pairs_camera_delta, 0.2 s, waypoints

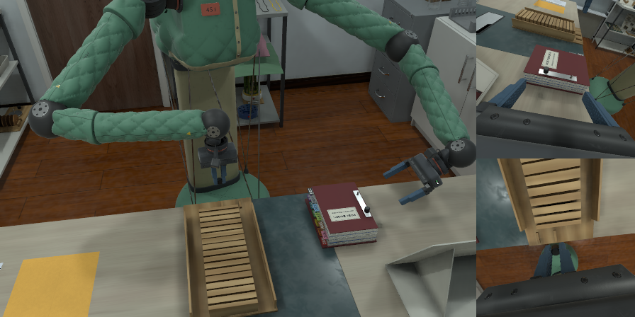R -59 66 1322, 3 79 62, -97 17 -16, 15. L 483 89 1295, -82 51 27, -12 -61 78, 110. Base. Camera 1012, -3 -79 -62

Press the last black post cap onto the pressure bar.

R: position x=+92 y=-41 z=-31 rotation rx=-0.3 ry=-9.9 rz=-7.5 grip=-15 | L: position x=+0 y=+0 z=+0 | base forward=-1 left=+0 turn_left=+0.0
